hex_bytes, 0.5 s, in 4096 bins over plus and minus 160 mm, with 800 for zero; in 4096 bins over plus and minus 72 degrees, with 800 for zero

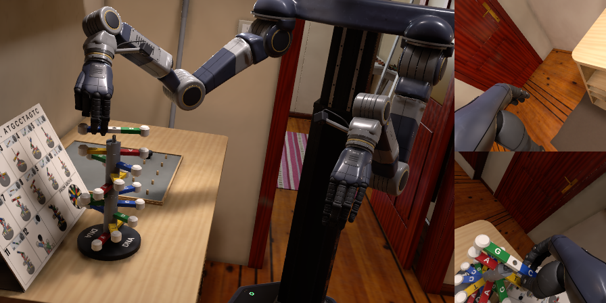R -238 368 1032, -4 100 -4, 19 -3 -98, 10, tips 15 34 124, 24 59 125, 5 60 125, -10 43 56, -22 41 51. L 291 466 952, 0 100 0, 41 0 91, 96, tips 15 12 123, 21 -106 124, 4 -106 125, -13 -107 122, -28 -104 102. Base. Camera 1417, 4 35 93, 99 -12 0

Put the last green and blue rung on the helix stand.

80D7F489E800800800FFF800800800800800800800800800800800800800800800800800800800800800000800800800800800800800800800800800800800800800800800800
